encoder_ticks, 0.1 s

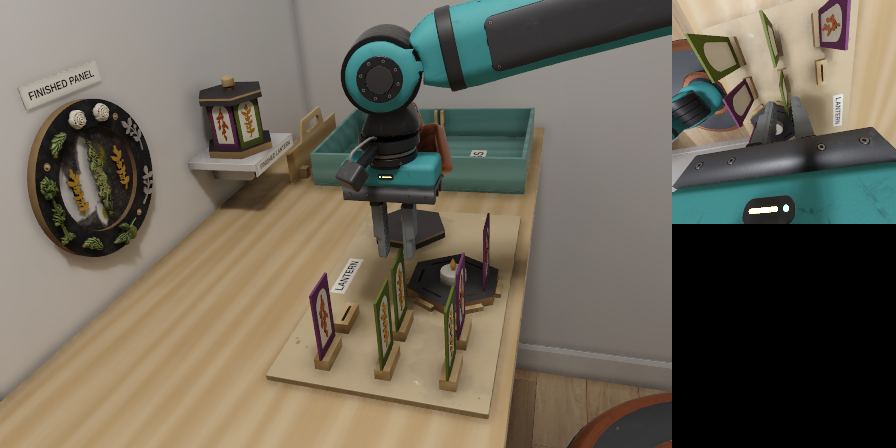R joints 9 -12 114 0 78 100, 521 -69 141, 0 0 -100, 95 -32 0, 22. Camera 544 559 512, 7 -88 -46, -99 -2 -11
2147,1908,3342,2051,2941,3186,22

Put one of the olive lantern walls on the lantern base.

2146,1911,3357,2051,2923,3186,22
